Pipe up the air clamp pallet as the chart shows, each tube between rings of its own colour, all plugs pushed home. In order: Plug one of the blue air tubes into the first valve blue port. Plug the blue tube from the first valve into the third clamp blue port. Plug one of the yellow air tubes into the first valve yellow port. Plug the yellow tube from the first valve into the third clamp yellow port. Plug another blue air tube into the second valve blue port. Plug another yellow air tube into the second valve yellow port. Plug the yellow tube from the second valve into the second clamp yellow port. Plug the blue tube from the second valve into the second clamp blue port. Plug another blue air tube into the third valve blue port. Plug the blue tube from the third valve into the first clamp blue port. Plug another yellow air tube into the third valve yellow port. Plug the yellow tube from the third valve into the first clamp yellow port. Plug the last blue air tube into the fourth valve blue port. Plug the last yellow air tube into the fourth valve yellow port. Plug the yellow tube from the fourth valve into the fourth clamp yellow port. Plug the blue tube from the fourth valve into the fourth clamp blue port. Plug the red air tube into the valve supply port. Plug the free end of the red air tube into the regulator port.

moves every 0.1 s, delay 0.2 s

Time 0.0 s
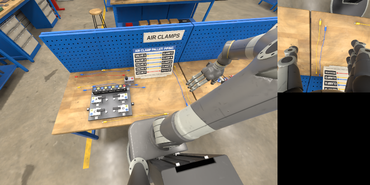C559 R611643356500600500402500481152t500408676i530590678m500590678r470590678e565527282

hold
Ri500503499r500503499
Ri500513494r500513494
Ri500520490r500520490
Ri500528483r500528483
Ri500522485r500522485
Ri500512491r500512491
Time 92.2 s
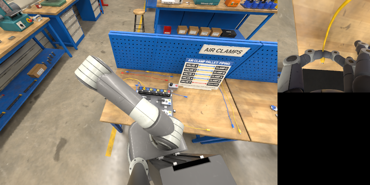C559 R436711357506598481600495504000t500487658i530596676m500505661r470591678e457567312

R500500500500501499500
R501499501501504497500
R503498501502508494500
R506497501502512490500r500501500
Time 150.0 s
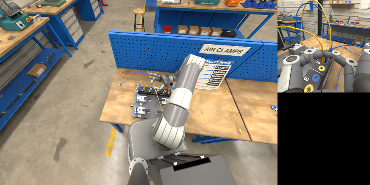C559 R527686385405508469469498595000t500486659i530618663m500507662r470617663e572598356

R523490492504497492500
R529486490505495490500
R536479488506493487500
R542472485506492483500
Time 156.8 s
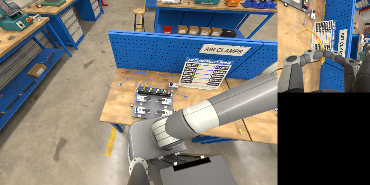C559 R673591339470571563506435576000t500486659i530618662m500507662r470616664e596549290

hold
hold
hold
hold
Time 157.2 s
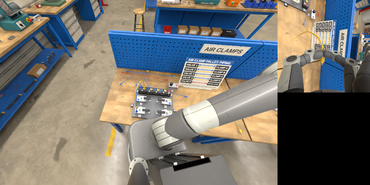C559 R673591339470571563506435576000t500486659i530618662m500507662r470616664e596549290

hold
hold
hold
hold
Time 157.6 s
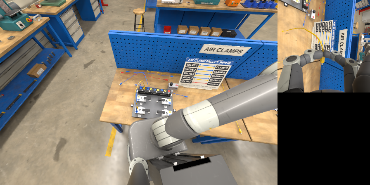C559 R673591339470571563506435576000t500486659i530618662m500507662r470616664e596549290

hold
hold
hold
hold
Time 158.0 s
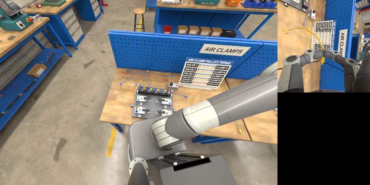C559 R673591339470571563506435576000t500486659i530618662m500507662r470616664e596549290

hold
hold
hold
hold
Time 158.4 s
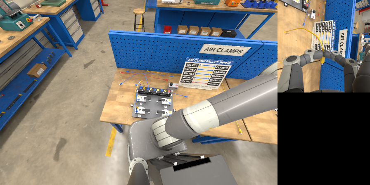C559 R673591339470571563506435576000t500486659i530618662m500507662r470616664e596549290

hold
hold
hold
hold
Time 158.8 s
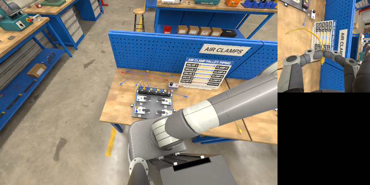C559 R673591339470571563506435576000t500486659i530618662m500507662r470616664e596549290

hold
hold
hold
hold
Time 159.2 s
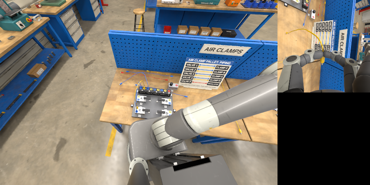C559 R673591339470571563506435576000t500486659i530618662m500507662r470616664e596549290

hold
hold
hold
hold
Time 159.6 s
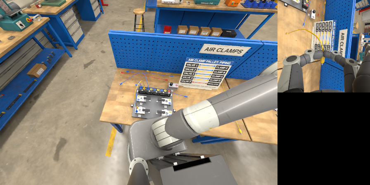C559 R673591339470571563506435576000t500486659i530618662m500507662r470616664e596549290

hold
hold
hold
hold
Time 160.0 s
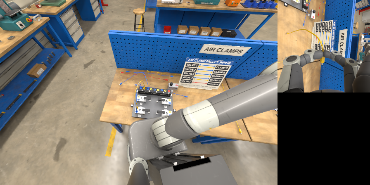C559 R673591339470571563506435576000t500486659i530618662m500507662r470616664e596549290

hold
hold
hold
hold
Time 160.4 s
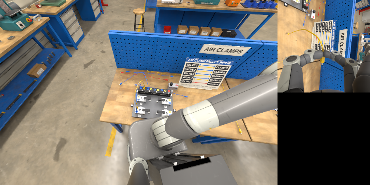C559 R673591339470571563506435576000t500486659i530618662m500507662r470616664e596549290

hold
hold
hold
hold
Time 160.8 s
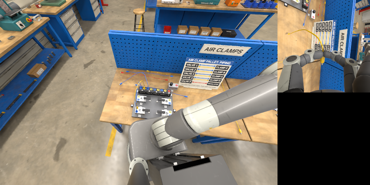C559 R673591339470571563506435576000t500486659i530618662m500507662r470616664e596549290

hold
hold
hold
hold
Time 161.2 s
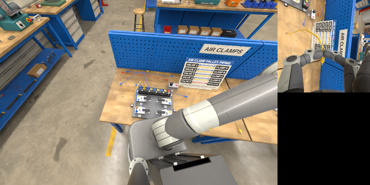C559 R673591339470571563506435576000t500486659i530618662m500507662r470616664e596549290

hold
hold
hold
hold
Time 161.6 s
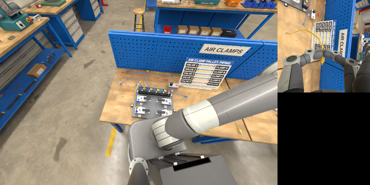C559 R673591339470571563506435576000t500486659i530618662m500507662r470616664e596549290

hold
hold
hold
hold
R495505504499501503500
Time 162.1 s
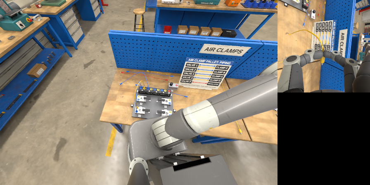C559 R673591339470571563506435576000t500486659i530618662m500507662r470616664e596549290

R489510509498502507500
R480517514497501510500
R471523516495499512500
R462527518493496512500
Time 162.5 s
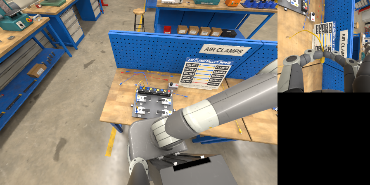C559 R668596342464570562514438578000t500486659i530618662m500507662r470616664e595548292

R454529519492494512500i500499501
R450530519491492511500
R448529518491490509500
R447528517490489508500
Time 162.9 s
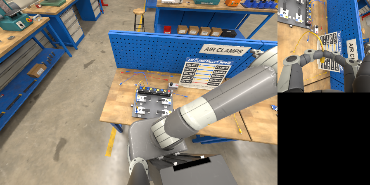C559 R649609350447569550517451585000t500486659i530618662m500507662r470616664e589546299

R447528516490487508500
R448528516490486506500
R449530516490485505500i500501500
R448531516491483504500
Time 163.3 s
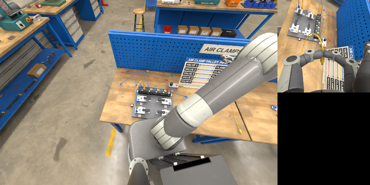C559 R625622357432568529505466594000t500486659i530617663m500507662r470616664e582544309

R448532517491482504500
R450532518492482504500i500502498
R451533518493483504500i500502498
R450534518493484504500
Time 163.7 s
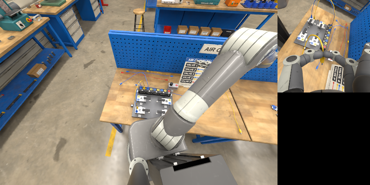C559 R602636363424565500481478596000t500486659i530619662m500507662r470616664e576548321

R449534518493486505500
R449534518493489506500
R450533517493492507500i500503497
R450533516493495509500
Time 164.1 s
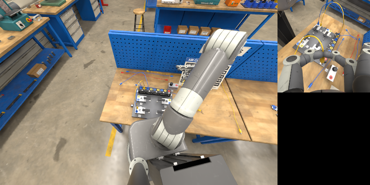C559 R579651371422558477462486592000t500486659i530617664m500507662r470616664e570556334

R449533515493497510500i500503497
R449533514492500511500
R449533514491503512500
R450534514490505512500
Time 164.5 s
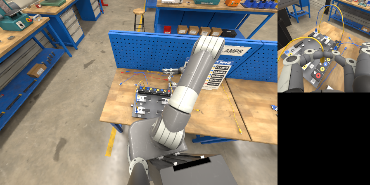C559 R556665377416542466459491591000t500486659i530615665m500507662r470616664e568569346

R453534514490506513500i500506495
R460530512491507513500
R468526510492508511500
R476520508493507508500
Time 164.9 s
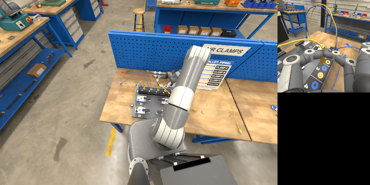C559 R535680383407519467467498594000t500486659i530616665m500507662r470616664e570587354

R483515506495506506500
R492508504498504504500
R498503501
hold
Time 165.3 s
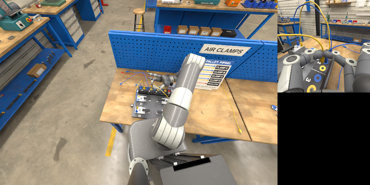C559 R527686386404507474474503596000t500486659i530617664m500506662r470616664e573598356

Ri500503497
Rr500503497
R503502500501500500500
R504505500502500500500
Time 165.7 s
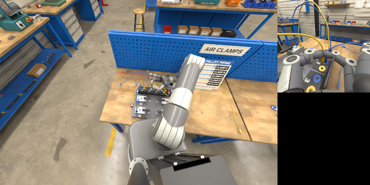C559 R527686386404507474474503597000t500486659i530615665m500506662r470616664e573598356

R505506500503500500500i500505496
R504506500
R501506499
R497506499
